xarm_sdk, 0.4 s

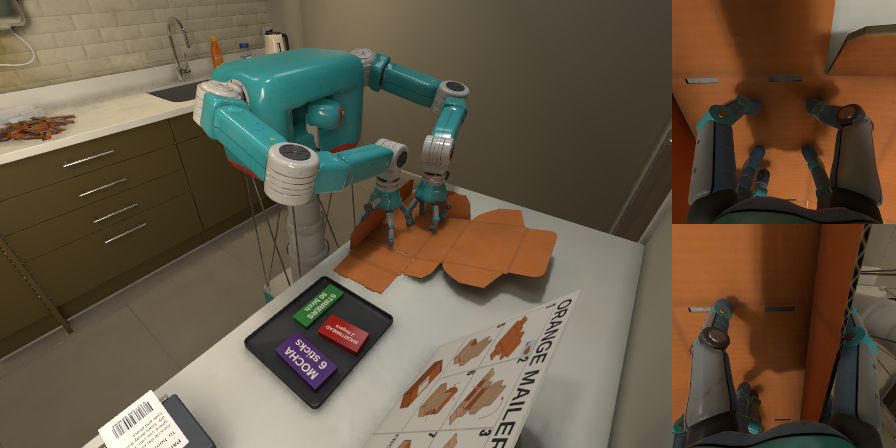R 381 -44 825, -2 0 -100, -76 65 2, 126, tips 0 -73 123, 72 0 124, 0 70 124, -72 0 123. L 450 75 815, 0 0 -100, 66 75 0, 69, tips 0 40 123, 41 0 123, 0 -42 123, -39 0 123. Base. Camera 795 -690 1377, -55 60 -58, 75 66 -3
right.set_servo_cartesian([380.8, -44.0, 825.3, 179.1, -0.6, -130.5])
right.set_gripper_position(850)
right.move_thumb(0.0, -72.5, 123.3)
right.move_index(71.8, 0.0, 123.6)
right.move_middle(0.0, 69.7, 124.2)
right.move_ring(-72.4, 0.0, 123.0)
left.set_servo_cartesian([450.3, 74.7, 815.2, -180.0, -0.1, 138.5])
left.set_gripper_position(462)
left.move_thumb(0.0, 40.1, 123.3)
left.move_index(40.9, 0.0, 123.1)
left.move_middle(0.0, -41.9, 123.2)
left.move_ring(-39.4, 0.0, 122.8)
base.move(0.0, 0.0, 0.0)

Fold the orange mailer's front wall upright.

right.set_servo_cartesian([375.2, -43.7, 809.2, 176.9, -2.7, -130.5])
right.move_thumb(0.0, -72.3, 123.0)
right.move_index(73.1, 0.0, 123.5)
right.move_middle(0.0, 72.4, 123.6)
right.move_ring(-72.0, 0.0, 123.1)
left.set_servo_cartesian([446.8, 77.1, 802.1, -181.1, -0.3, 138.6])
left.set_gripper_position(475)
left.move_thumb(0.0, 39.9, 123.6)
left.move_index(41.9, 0.0, 124.1)
left.move_middle(0.0, -43.9, 125.2)
left.move_ring(-39.0, 0.0, 122.7)
